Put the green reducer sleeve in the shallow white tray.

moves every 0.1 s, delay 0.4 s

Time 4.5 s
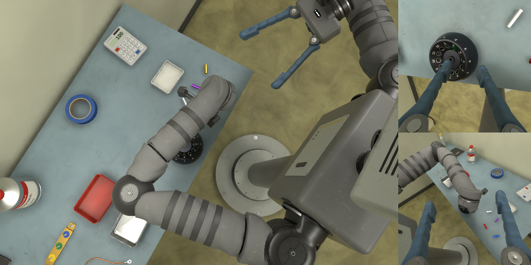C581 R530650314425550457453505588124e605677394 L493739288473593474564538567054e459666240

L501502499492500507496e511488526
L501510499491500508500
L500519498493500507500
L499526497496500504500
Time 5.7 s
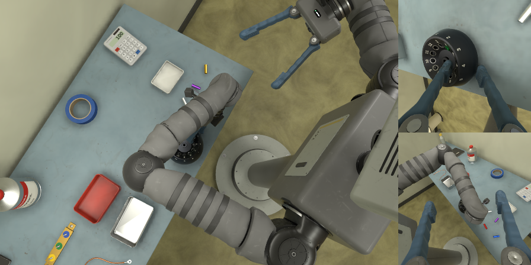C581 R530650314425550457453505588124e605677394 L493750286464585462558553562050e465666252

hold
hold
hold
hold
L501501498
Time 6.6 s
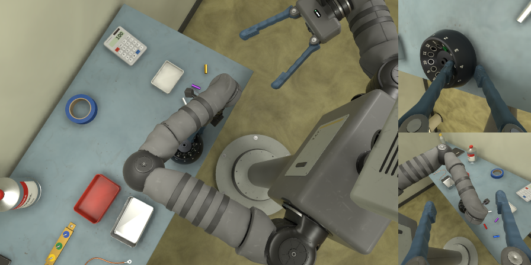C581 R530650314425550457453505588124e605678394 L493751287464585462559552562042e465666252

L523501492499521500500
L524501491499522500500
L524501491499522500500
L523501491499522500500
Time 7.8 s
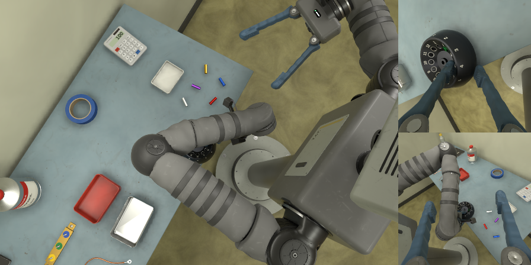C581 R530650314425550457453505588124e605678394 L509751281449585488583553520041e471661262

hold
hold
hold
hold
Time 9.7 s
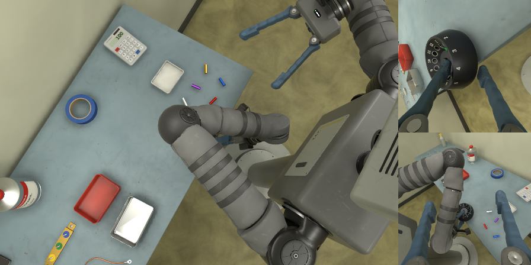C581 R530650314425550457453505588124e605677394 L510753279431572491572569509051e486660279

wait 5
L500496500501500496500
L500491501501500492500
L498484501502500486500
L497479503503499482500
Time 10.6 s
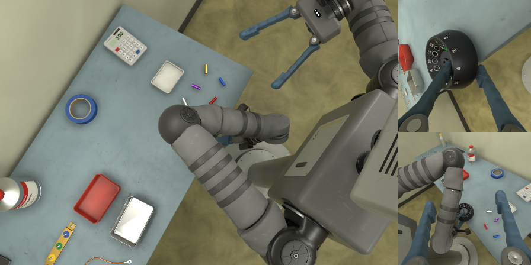C581 R530650314425550457453505588124e605678394 L510753279431572491572569509047e486659279

L493473504503499480500
L489468507504499479500
L485463508504499479500
L482463509505498479500
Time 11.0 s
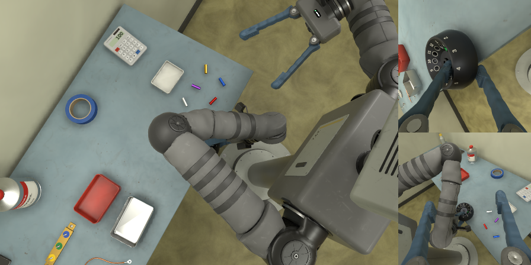C581 R530650314425550457453505588124e605678394 L510751279439579492578562510047e481657274

L480466509505497479500
L478469509506497479500
L477469509506496480500
L477470510507496481500
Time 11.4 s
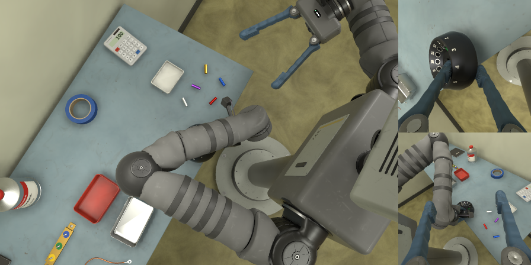C581 R530650314425550457453505588124e605678394 L506741281461592494591540513045e465652251

L476472510508496482500
L475475509509495482500
L474479508509495482500
L473481508509494482500
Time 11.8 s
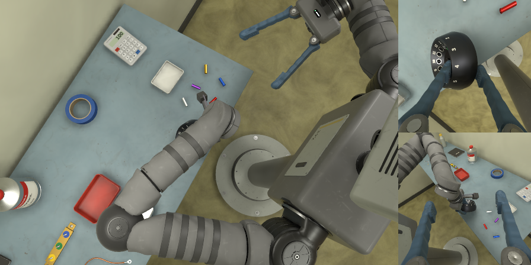C581 R530650314425550457453505588124e605678394 L499731284491600501598509519046e455654218

L474485508510494482500
L474487507511494483500
L475489506512493483500
L475491505513493483500
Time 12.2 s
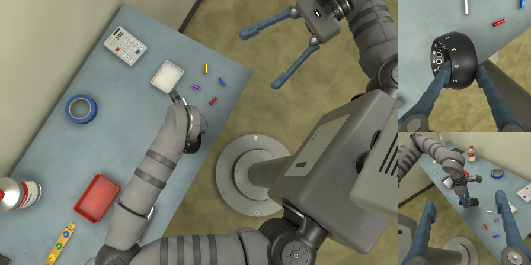C581 R530650314425550457453505588124e605678394 L491725287514598511596484524046e455659201

L476493504513493484500
L477494503513493484500
L479495502514493485500
L481497501515493485500
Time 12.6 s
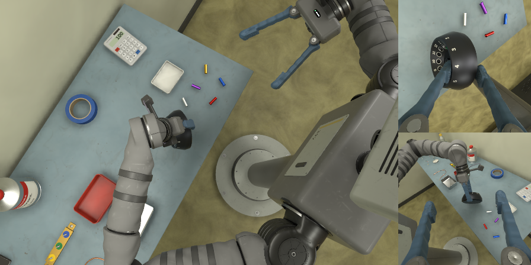C581 R530650314425550457453505588124e605678394 L484722289531592524589463526046e456664192

L482498499516492485500
L484499498516493485500
L486499497516493485500
L488501497516493486500
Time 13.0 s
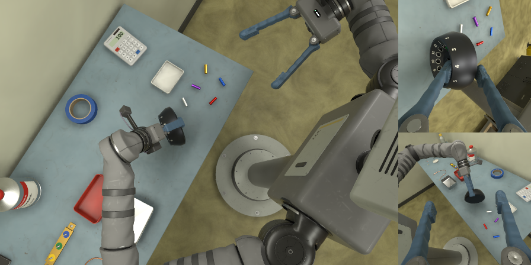C581 R530650314425550457453505588124e605678394 L476722291545580540578443525046e458670183

L490501496515494487500
L493501496514495489500
L495501496511496492500
L497500497508497494500
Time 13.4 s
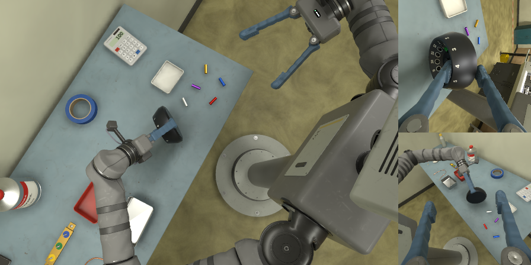C581 R530650314425550457453505588124e605678394 L471722290554562557565426519046e462677174

hold
hold
hold
hold
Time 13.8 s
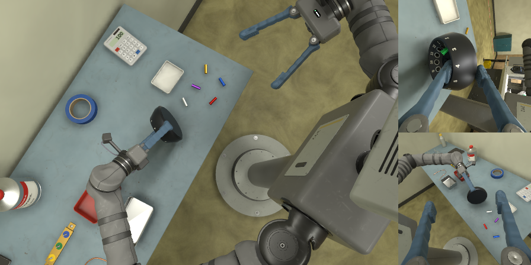C581 R530650314425550457453505588124e605678394 L469724289557547568555417511046e465682169

L502495500499501503500
L504494501496502507500
L506492503493503512500
L506492504491505516500
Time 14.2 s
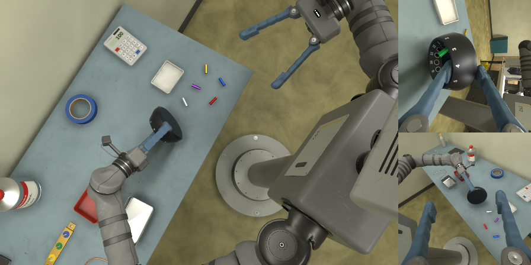C581 R530650314425550457453505588124e605678394 L469724289557544569553416510046e466682168

L506493504491507518500
L505493504491509519500
L505493503492511519500
L505494502493513518500
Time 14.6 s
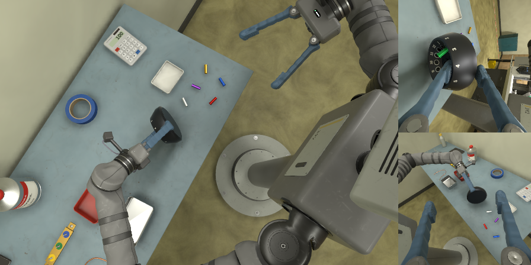C581 R530650314425550457453505588124e605677394 L470723289554554565561422514046e465680169

L505495501494514518500
L504496500494515517500
L504497500495517517500
L504498499496518516500
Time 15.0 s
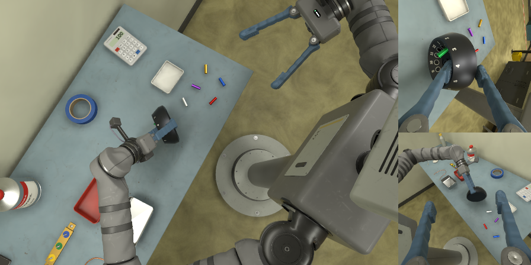C581 R530650314425550457453505588124e605677394 L472722291546572552578440516046e461675174

L503499499498519516500
R500500500 L503499498498519515500e495486515
R498504501499500499500 L501499497499520514500e496487513
R495509503497500497500 L501499496500521514500e497488511
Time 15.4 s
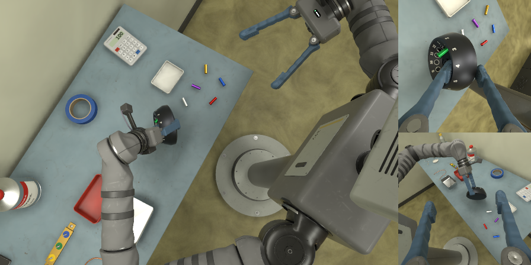C581 R530650314425550457453505588124e605677394 L474722291537585536591459503046e458670184

R489517507494501495500 L500500495501522513500e498490508
R484525509491501493500 L500500495502522512500e499491507
R477534513488501490500 L499499495502522510500e499491505
R472541514485502487500 L498499495502523510500e499492504
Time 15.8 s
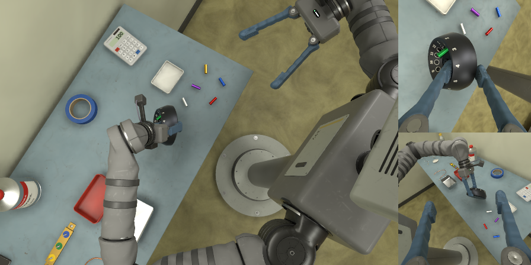C581 R530651314425550457453506588124e605678394 L475723290531591528595472485046e457667188

R469546515483502486500 L498499495503523509500e500493503
R468548514483502485492 L498500495503523508500e500494502
R469548513483502485500 L497499495504523507500e500494501
R469547511483503485474 L495499495504524506500e500494501
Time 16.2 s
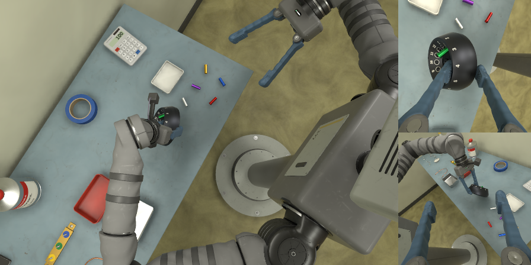C581 R524659317429552452455519587124e606685393 L475724289526594521591484461046e456665191

R469546509482503485500 L494498496504524506500e500494500
R469545507482503485460 L494498496504524505500e500495501
R469545505483503485474 L494498496504524505500e500495502
R470544503483502485466 L494498496504524504500e500495502
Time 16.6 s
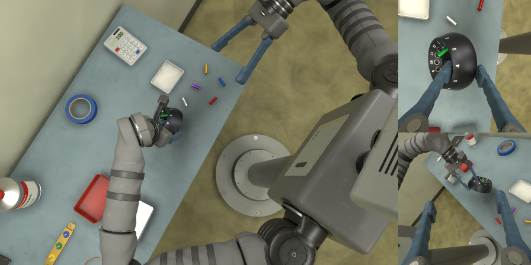C581 R514675322438553442462544581124e606698389 L474726287523596517578492438046e456663192

R470543500483502485500 L493498497504524503500e500495504
R470542498483503485470 L492497498504524503500e499495505
R470542495483503485500 L492497499504524502500e499494507
R470541491482503485491 L493496499504524502500e499494508
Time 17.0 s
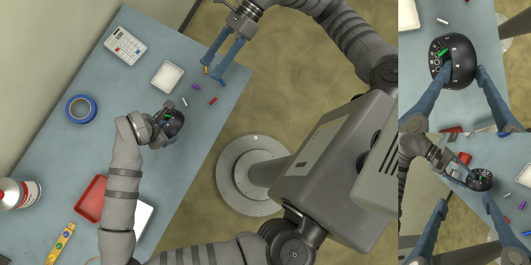C581 R503690324445550433473565571068e603708385 L472726286523596513558498418046e456661193

R470540488482502485500 L492496500503524501500e499494510
R470540483483502485500 L493496500503523501500e499494511
R470539477483502485500 L493496500502520500500e499494511
R470538472485502486500 L495496501503516500500e499495509
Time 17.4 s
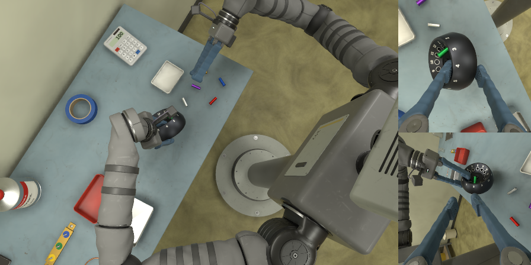C581 R493704323452545425487581557024e598715379 L470727285524597509533501406046e455660195

R472534469489502490500 L496496500502512500500
R476528469493502494500 L497496501503509500500
R483521474
R489514481 L499495500502503500500
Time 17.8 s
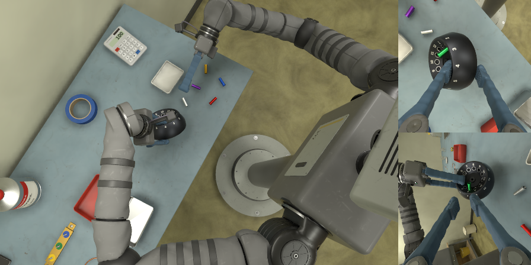C581 R483717317458537417504592539023e590722371 L467727285526597504508502400046e455658199

R494507489
hold
hold
L500496500502500499500
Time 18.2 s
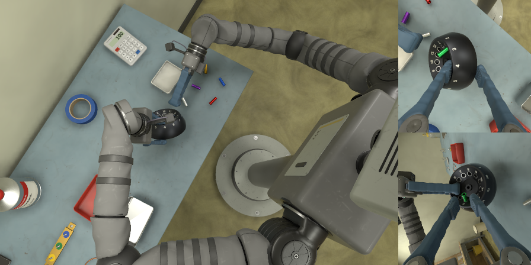C581 R476726308459532415511595531023e583727362 L467727285526597502498503400046e455657201

hold
hold
R497500495503499503500
R494500490505499505500
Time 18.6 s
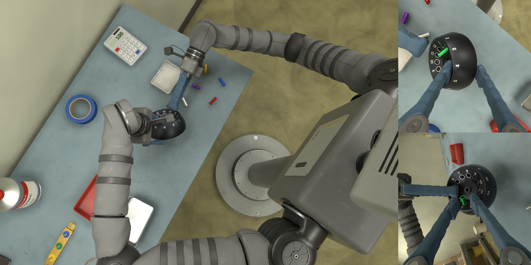C581 R475727306459533415511594531023e582728361 L466727285526597502497502400046e455657201

R492501485505499505500
R491503483
R491504483502500502500
R492504485
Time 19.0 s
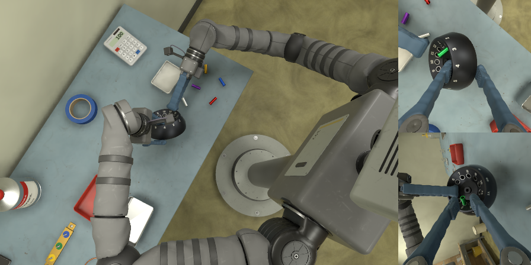C581 R474727306458533415510594532023e582728361 L467727285526597502497503400046e455657200

R495503489
hold
hold
R500500500500500500484
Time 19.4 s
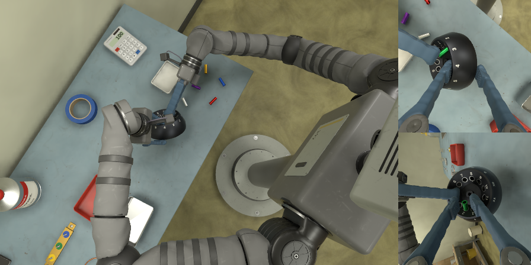C581 R471728300458535416506593536023e579728359 L467727285526597502497503400046e455657200

R500500500
hold
hold
hold
hold
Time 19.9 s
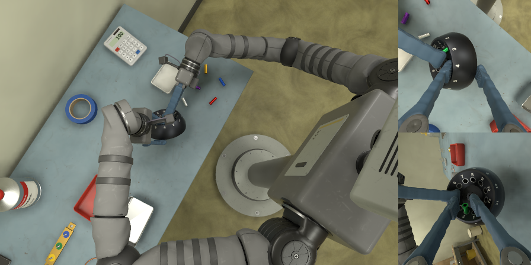C581 R470729298458535416505593536023e578728357 L467727285526597502497503400046e455657200

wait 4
R499499501
R498498503
R496497504 L500496500501500499500
R495497505 L500496500
R495497505
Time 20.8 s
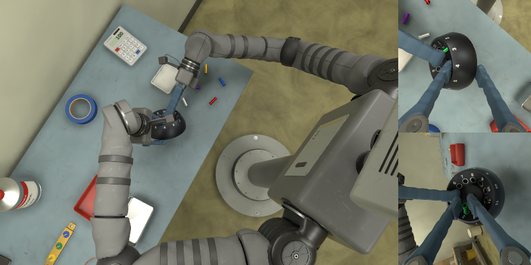C581 R470729298458535416505593536012e578728357 L467727285526597502497503400046e455657200

R496497505
R496497504
hold
hold
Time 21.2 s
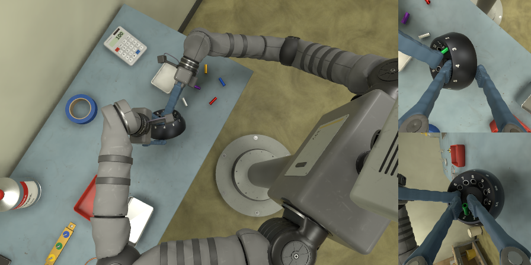C581 R469728299458535416505593536012e577727357 L467727285526596502497502400046e455657201

hold
hold
R501499503
R502497507
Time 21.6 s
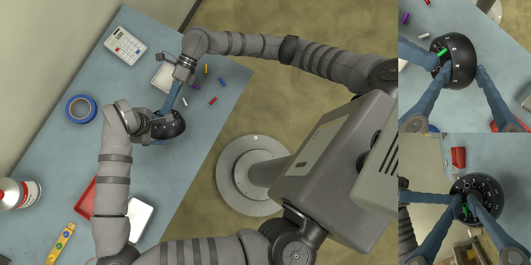C581 R468727301458535416505593536012e576726358 L466727285526596501497502400046e455657201

R504495513
R506494518500501499500
R508493525501503498500e509496511 L502496500502496500500
R508492530503506495500e512494514 L503496500502491501500
R508493534505510492500 L505496499502487502500
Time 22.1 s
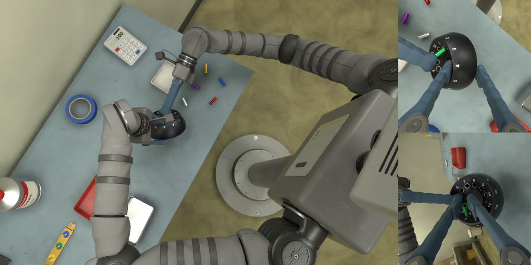C581 R468727302458535416505593536012e576726358 L466727285526596501497502400046e455657201

R507494537508513489500 L506496499502484502500
R505496539509516488500 L507496499502482502500
R503498540509517487500 L508496499503480502500
R500502539509518487500 L509497499503479503500
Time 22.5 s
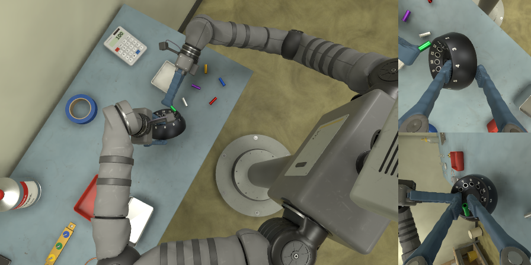C581 R471724312454539420512592538012e580724363 L467727285525597504505503400046e455658199

R498505538510517486500 L510497499503479504500
R495507536510517486500 L510497500503479504500
R494510535510518486500 L510497500503479504500
R492514532510518487500 L511497500503479504500
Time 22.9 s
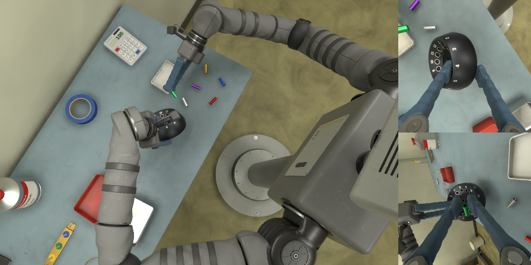C581 R472724323448552432529586542012e583720369 L469727285520597509524504403046e455659196

R492517530510518487500 L512498499503479504500
R491521527510518487500 L512498500503480505500
R491524523510518486500 L512498500502480505500
R491526519510517487500 L513498500502479506500
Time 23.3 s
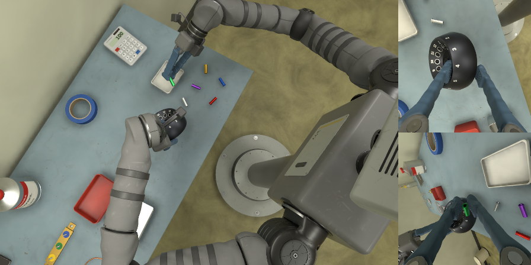C581 R470726335446567449551575543012e583713374 L473728285513598514547507412046e456660192

R492527516509517488500 L514498500502479506500
R495527511508515489500 L515499499503479507500
R497525509507513490500 L516499499502480507500
R498521504506510492500e488493496 L517499499502480507500
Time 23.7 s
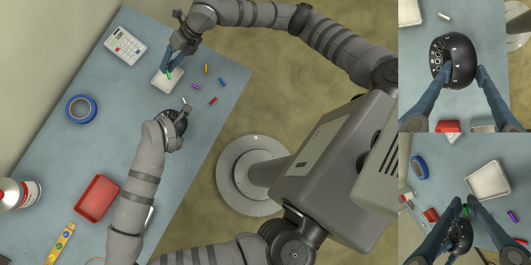C581 R467733343448579467569561538012e580708375 L476729284503599517566510426046e456661192

R499516503505508494500e491492499 L518499499502480507500
R500510502e495494500 L518500498502479508500
L519501497502480508500
L521502497501480508500
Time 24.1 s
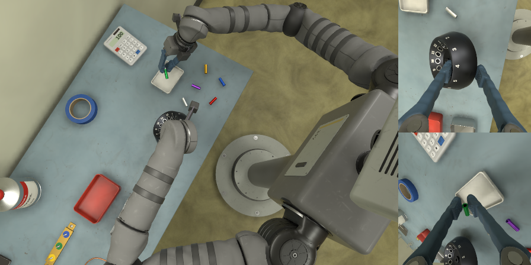C581 R465742347455588482582548531012e575706374 L481730284492598517581516444046e455661195

L522503497501480509500
L524505496501480510500
L524507496500481510500
L526509495500481511500
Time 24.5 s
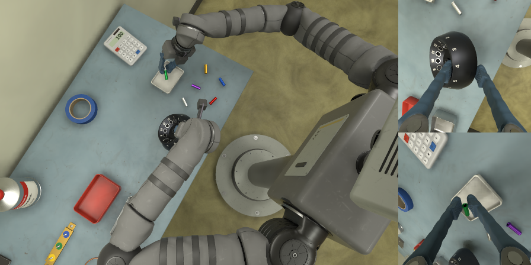C581 R465745348458590488585544528012e573704373 L488731283479597514591524468046e454661206

L527512494499482511500e514494572
L528513494499483513500e521490577
L528514493499486514500e527488579
L526516493499489515500e534489580
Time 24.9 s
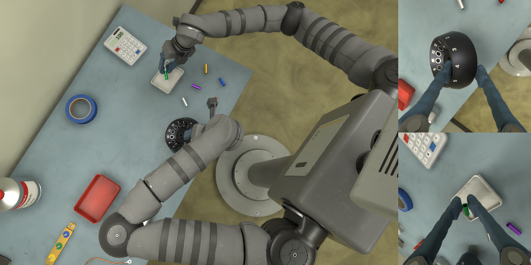C581 R465746348458590488585544528012e573704373 L495734282469595508594532486046e454661218

L524517493499493516500e541491580
L519517494499496518500e548492578
L514516496499498519500e553493574
L510515498499500518500e554495566
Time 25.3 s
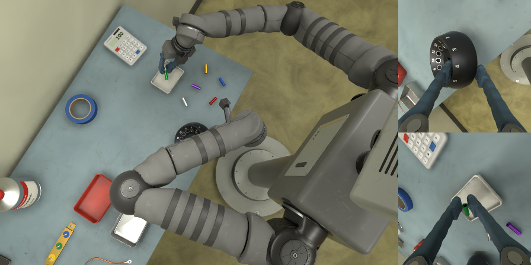C581 R465746348458590488585544528012e573704373 L504740280456590500590544504046e460659240

L507515499498500516500e551498554
L505514499498500513500e544502542
R500500499500501500500 L504512500499500510500e536504531
L503509500499500507500e526505521
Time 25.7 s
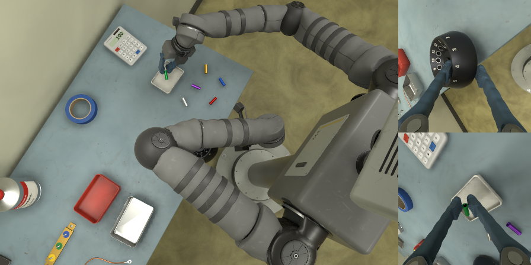C581 R465746348458590488585544528012e572704373 L509746279439579497579561508046e473657265

L502506500500500505500e517505513
L502504500499500503500e511505508
L500506500498499502510e507504505
L500505500498500500508
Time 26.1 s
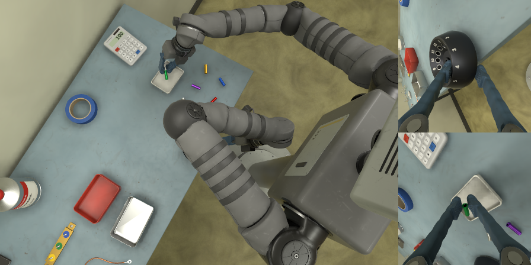C581 R465745347458590488586544527012e572704373 L511752279427568495567574507046e491658283

hold
hold
L500503500499500500500
hold
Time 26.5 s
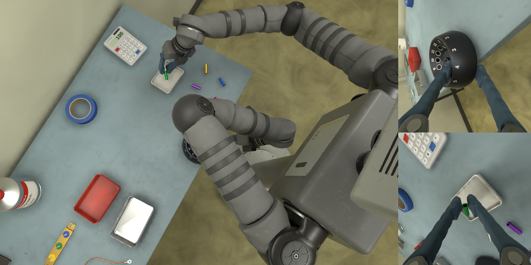C581 R465745347458590488586544527012e572704373 L511752279424565494565576507046e494659285

hold
hold
R501504502498499499500 L501499500501499495500
R501509503496498499500 L502498500501499490505
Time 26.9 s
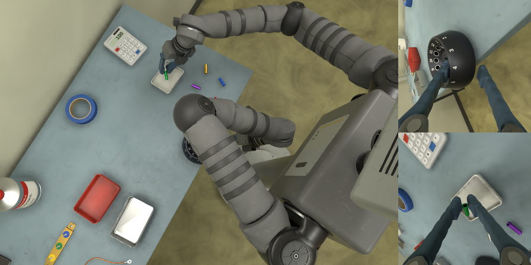C581 R465745347458590488586544527012e572704373 L511754279424565494565576505054e494660285

R501514503495498499500 L501497500502498485500
R501515502496498499500 L501496500502498483500
R501513502497499499500 L501495500502499482497
R501511501 L501494500502500482491
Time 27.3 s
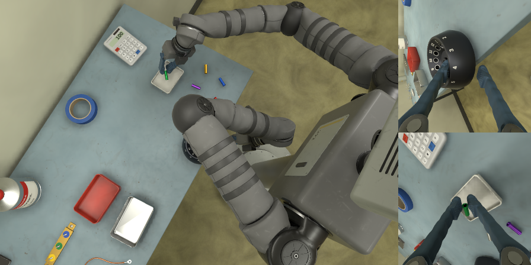C581 R465746348458590487586544527012e572704373 L511753279426567493567574506054e494660285

R501509501 L501495499501501487500
R500507500 L501497499501502493500
hold
L501499500500501499500
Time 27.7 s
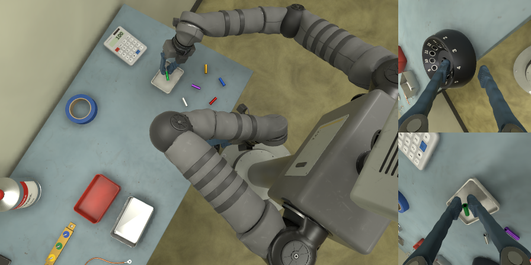C581 R466751348459590482586544527012e573706373 L512752279440580494579560509059e481657274

hold
L500500500500500500486
hold
hold
